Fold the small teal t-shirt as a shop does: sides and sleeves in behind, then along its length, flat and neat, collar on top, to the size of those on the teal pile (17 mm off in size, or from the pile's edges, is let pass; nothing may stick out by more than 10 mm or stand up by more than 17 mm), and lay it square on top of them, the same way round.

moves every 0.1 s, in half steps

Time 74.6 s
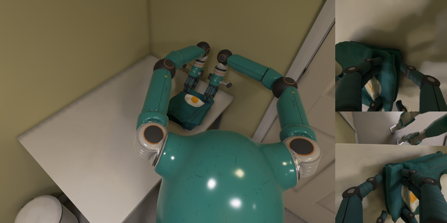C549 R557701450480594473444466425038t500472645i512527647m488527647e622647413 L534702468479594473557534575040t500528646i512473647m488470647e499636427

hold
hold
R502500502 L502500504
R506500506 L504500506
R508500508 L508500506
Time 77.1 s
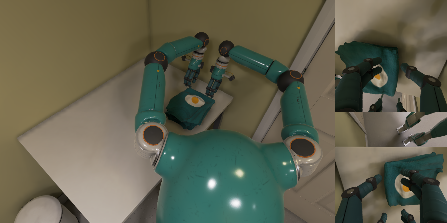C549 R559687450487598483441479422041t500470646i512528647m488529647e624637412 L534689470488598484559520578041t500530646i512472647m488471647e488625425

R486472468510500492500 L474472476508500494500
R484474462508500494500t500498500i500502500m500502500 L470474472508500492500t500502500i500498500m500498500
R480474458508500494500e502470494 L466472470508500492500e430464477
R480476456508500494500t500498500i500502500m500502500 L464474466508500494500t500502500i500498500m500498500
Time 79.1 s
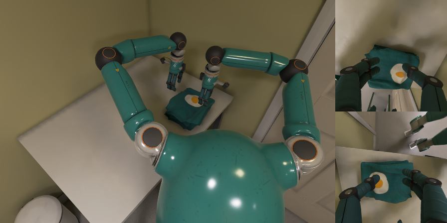C549 R546675425500600500451500413049t500466645i512532647m488532647e620624410 L512675450500600500549500587049t500533645i512467647m488468647e449611409

R490508494500474500500 L488498488500474500500
R488508492500472500500 L486500488500472500500t500499500i500501500
R488508492500470500500i500499500m500499500 L486502488500470500500
R488510492500468500500t500501500 L486500486500468500500t500496499i500503499m500503499
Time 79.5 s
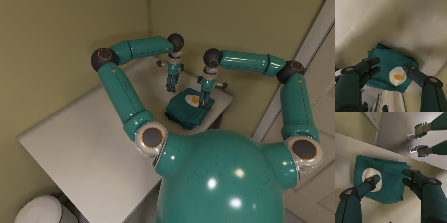C549 R544676424500600500468500405048t500467645i512532647m488532647e618626411 L510675448500600500532500595048t500533646i512468647m488468647e446611407

R488510492500468500500 L486500486500468500500t500499500i500501500m500501500
R488510492500468500500t500504499i500496499m500496499 L486500486498468500500t500496500i500503500m500503500e488492486
R488510492500466500500t500501500i500499500m500499500e490504502 L484500484498466500500t500500501i500500501m500500501
R488512492500464500500t500504499i500496499m500496499e490502502 L484500484500464500500t500496500i500503500m500503500
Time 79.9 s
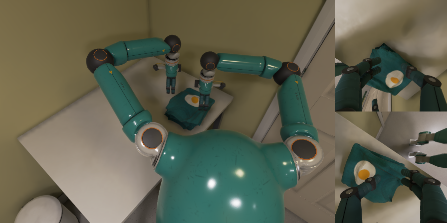C549 R541679422500600500496500400043t500470645i512529647m488529646e616628412 L506675444500600500504500600042t500530645i512470647m488470647e443610404

R486510492500466500500t500500501i500499500m500499500 L484500484500466500500t500499500i500501500m500501500
R486510492500466502500 L484500484500466500500t500501500
R486512490498464502500 L484500484500464500500t500501500
R486512490500466500500t500501500 L486500484500466500500
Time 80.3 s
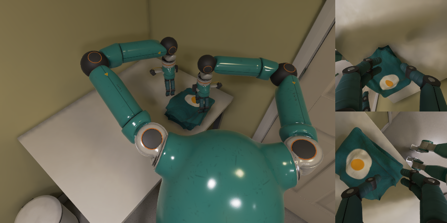C549 R538682420500600500523500403042t500470646i512528646m488528646e613630413 L503675441500600500477500597041t500529646i512471647m488471647e439610401

R486510492500466500500 L484500484500466500500t500499500i500501500
R488510492500466500500m500499500 L484500486500466500500m500501500
R488510492500468500500t500501500m500499500 L486500486500468500500
R488510492500468500500t500505499i500497500m500497500 L486500486500468500500i500501500e488494484
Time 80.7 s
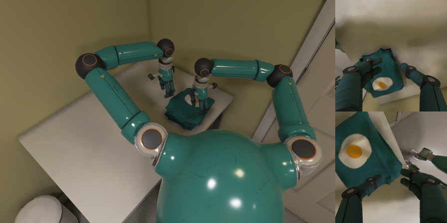C549 R535684418500600500547500412041t500471646i512528646m488528646e611632413 L499675437500600500453500588040t500529646i512472647m488472647e436610398

R488510492500470500500t500502500i500498500m500499500 L486500486500470500500t500499500
R490510494500472500500t500504499i500498500m500498500 L488498486500472498500i500501500m500501500
R490508494500474500500t500500501m500500501 L488500488498474500500
R490508494500476500500t500499500m500499500 L488500490498476500500i500501500m500501500
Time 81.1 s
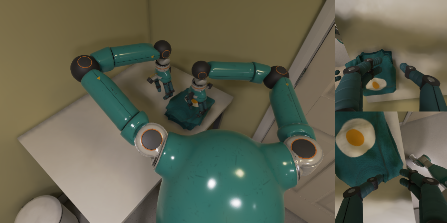C549 R533686417500600500563500423035t500474645i512526646m488526646e608634414 L497675435500600500437500577038t500528646i512473647m488472647e433610394

R492508494500478500500 L490500490500476500500m500501500
R492506494500480500500e494498500 L492500490500480500500
R494504496500482500500 L492500492500484500500
R496502498500490500500m500501500 L496500496500490500500
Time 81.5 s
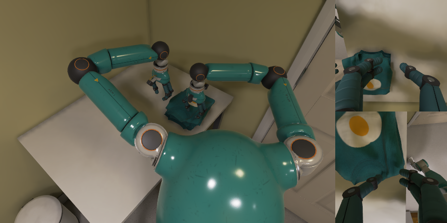C549 R531687415500600500576500435036t500473645i512526646m488526646e607634414 L494675432500600500424500565037t500528646i512473647m488473647e431611392

hold
hold
R508504498i500501500
R516508496t500499500i500502500m500501500
